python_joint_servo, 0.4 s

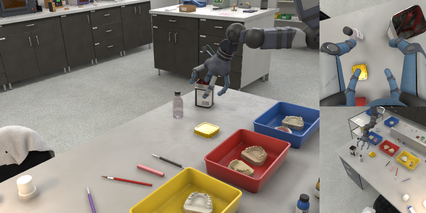R joints 56 -29 128 34 -70 144, 51 -236 138, 7 -45 -89, -56 72 -41, 105, tips 0 -61 147, 60 0 147, 0 60 147, -60 0 147. Torso joints 594. Camera 1025 466 600, -64 -64 -41, -69 72 -5
arm.servo_j([0.980, -0.509, 2.230, 0.599, -1.228, 2.511])
arm.gripper.move(0.105)
arm.move_thumb(0.000, -0.061, 0.147)
arm.move_index(0.060, 0.000, 0.147)
arm.move_middle(0.000, 0.060, 0.147)
arm.move_ring(-0.060, 0.000, 0.147)
torso.move(0.594)

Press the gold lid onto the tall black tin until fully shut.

arm.servo_j([0.991, -0.452, 2.132, 0.254, -1.375, 2.391])
arm.gripper.move(0.116)
arm.move_thumb(0.000, -0.065, 0.147)
arm.move_index(0.066, 0.000, 0.147)
arm.move_middle(0.000, 0.066, 0.146)
arm.move_ring(-0.066, 0.000, 0.147)
